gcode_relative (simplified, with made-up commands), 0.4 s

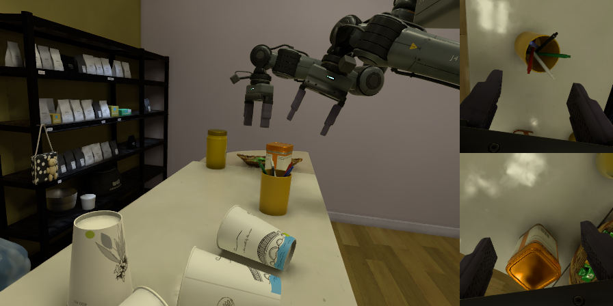R 518 -73 185, 1 10 -99, 62 -78 -7, 94. L 372 183 220, 34 9 -93, 94 -7 34, 73. Base. Camera 419 879 280, 18 -96 -21, -98 -20 6

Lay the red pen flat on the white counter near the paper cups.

T2 G91 G1 X7.5 Y1.7 Z-45.5 A-0.1 B-0.1 C0.0 S24.4
